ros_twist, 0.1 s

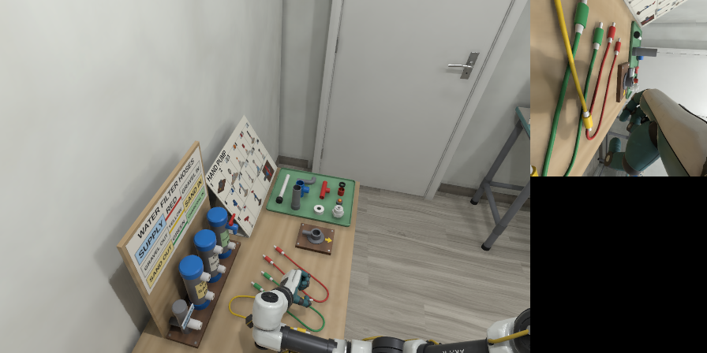R 416 -402 67, -70 -31 -64, 40 -92 0, 16, tips 18 25 107, 17 69 108, 6 43 74, -10 40 66, -22 39 59. Base. Camera 402 126 1001, 20 -72 -67, -96 -27 -1

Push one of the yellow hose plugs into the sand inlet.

twist: {linear: {x: 0.007, y: -0.002, z: -0.049}, angular: {x: 0.01, y: 0.01, z: -0.17}}
gripper: {position: 0.016}
thumb: {thumb_x: 0.000, thumb_y: 0.000, thumb_z: 0.000}
index: {index_x: 0.000, index_y: 0.000, index_z: 0.000}
middle: {middle_x: 0.000, middle_y: 0.000, middle_z: 0.000}
ring: {ring_x: 0.000, ring_y: 0.000, ring_z: 0.000}
little: {little_x: 0.000, little_y: 0.000, little_z: 0.000}
cmd_vel: {linear: {x: 0.000, y: 0.000}, angular: {z: 0.00}}
